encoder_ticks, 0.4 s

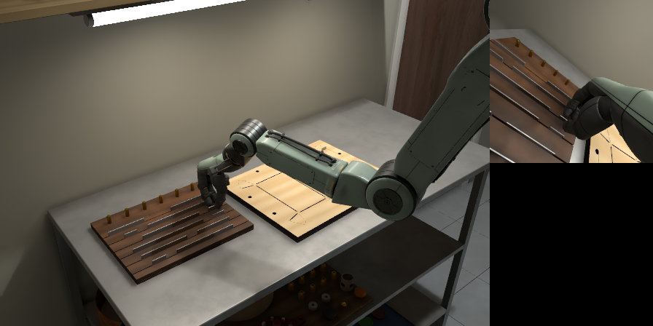R joints -23 16 85 -13 -65 20, 652 215 44, 0 -1 -100, 100 7 0, 9, tips 19 42 149, 31 69 150, 9 70 150, -14 49 80. Torso joints 737. Camera -299 771 798, 71 -49 -50, -57 -82 -1
1789,2226,3009,1905,1305,2279,9,19,42,149,31,69,150,9,70,150,-14,49,80,737

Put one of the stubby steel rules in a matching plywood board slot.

1790,2225,2994,1904,1322,2283,0,20,49,149,31,62,150,9,62,150,-13,48,79,737
